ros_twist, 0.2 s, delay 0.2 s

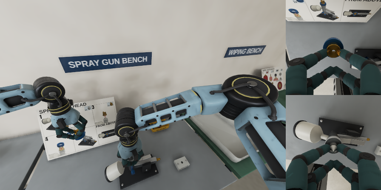R 347 29 186, 1 0 -100, 43 -90 0, 10, tips 18 -13 130, 19 14 131, -19 5 130, -19 -4 130. L 428 267 260, 0 0 -100, 25 -97 0, 18, tips 19 17 130, 19 -17 130, -19 -4 125, -19 5 125. Base. Camera 144 -4 632, 84 -6 -54, -7 -100 0

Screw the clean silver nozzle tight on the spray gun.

right_twist: {linear: {x: 0.014, y: 0.036, z: 0.000}, angular: {x: 0.00, y: 0.01, z: -2.07}}
right_gripper: {position: 0.000}
right_thumb: {thumb_x: 0.000, thumb_y: 0.000, thumb_z: 0.000}
right_index: {index_x: 0.000, index_y: 0.000, index_z: 0.000}
right_middle: {middle_x: 0.000, middle_y: 0.000, middle_z: 0.000}
right_ring: {ring_x: 0.000, ring_y: 0.000, ring_z: 0.000}
left_twist: {linear: {x: 0.000, y: 0.000, z: 0.000}, angular: {x: 0.00, y: 0.00, z: 0.00}}
left_gripper: {position: 0.003}
left_thumb: {thumb_x: 0.000, thumb_y: 0.000, thumb_z: 0.000}
left_index: {index_x: 0.000, index_y: 0.000, index_z: 0.000}
left_middle: {middle_x: 0.000, middle_y: 0.000, middle_z: 0.000}
left_ring: {ring_x: 0.000, ring_y: 0.000, ring_z: 0.000}
cmd_vel: {linear: {x: 0.000, y: 0.000}, angular: {z: 0.00}}
